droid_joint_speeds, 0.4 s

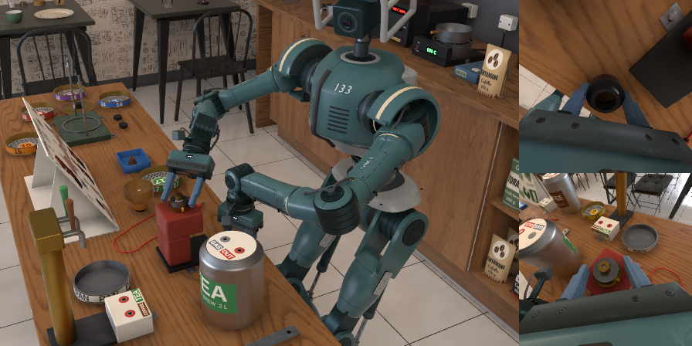R joints 59 32 -65 108 -136 54 28, 543 -2 175, 59 56 -58, 69 -73 -1, 62. L joints 73 26 -95 102 -108 81 106, 406 58 21, 1 -1 -100, 47 -88 1, 60. Torso joints 388. Base. Camera 961 1170 934, -42 -77 -49, -88 47 1

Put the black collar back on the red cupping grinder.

[0.04, 0.24, 0.11, 0.30, 0.14, 0.13, 0.05, 0.07, 0.00, 0.00, 0.00, 0.00, 0.00, 0.00, 0.00, 0.55, 0.000, 0.000, 0.000, 0.000]
